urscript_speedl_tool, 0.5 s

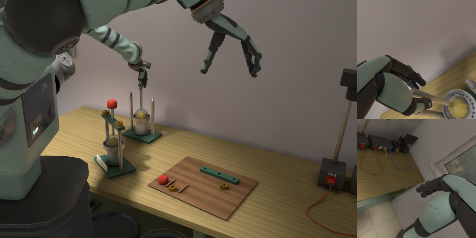R 109 165 657, 0 100 0, 100 0 1, 81, tips 13 -10 103, 18 89 104, 3 90 105. L -152 465 1477, -2 100 -1, -25 -2 -97, 22, tips 12 -21 105, 20 -55 107, 5 -56 105. Base. Camera 723, 2 39 92, 100 -4 0

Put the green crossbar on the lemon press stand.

speedl(in_tool([0.000, -0.001, 0.000, 0.00, 0.00, 0.00]), a=5) # right
rq_move(0) # right
set_thumb([0.000, 0.000, 0.000]) # right
set_index([0.000, 0.000, 0.000]) # right
set_middle([0.000, 0.000, 0.000]) # right
speedl(in_tool([0.068, 0.044, -0.075, -0.01, 0.01, 0.08]), a=5) # left
rq_move(125) # left
set_thumb([-0.001, 0.004, 0.000]) # left
set_index([-0.001, -0.008, -0.001]) # left
set_middle([0.000, -0.007, 0.000]) # left
set_base([0.000, 0.000, 0.000])
